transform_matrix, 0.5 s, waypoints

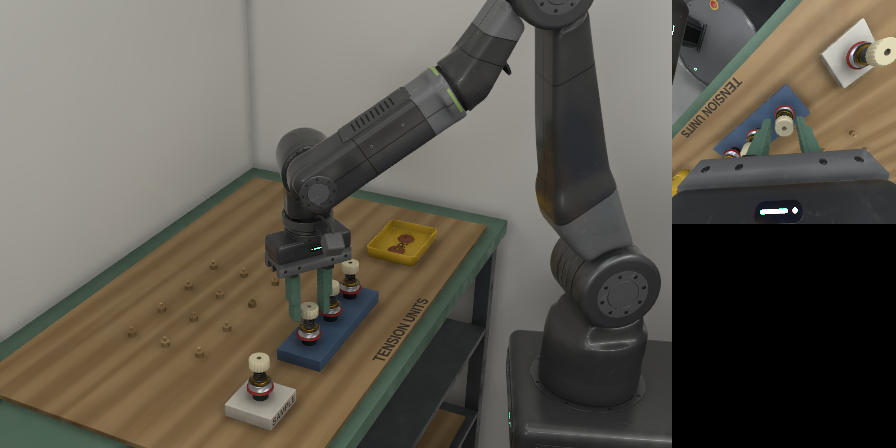R 468 64 89, 0 0 -100, 81 59 0, 34. Camera 285 1140 780, 12 -88 -46, -99 -14 0
matrix: -0.592 0.806 -0.004 0.468 0.806 0.592 0.000 0.064 0.003 -0.003 -1.000 0.089; gripper: 0.034

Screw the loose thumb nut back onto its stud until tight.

matrix: -0.592 0.806 -0.004 0.469 0.806 0.592 0.001 0.064 0.003 -0.003 -1.000 0.089; gripper: 0.013
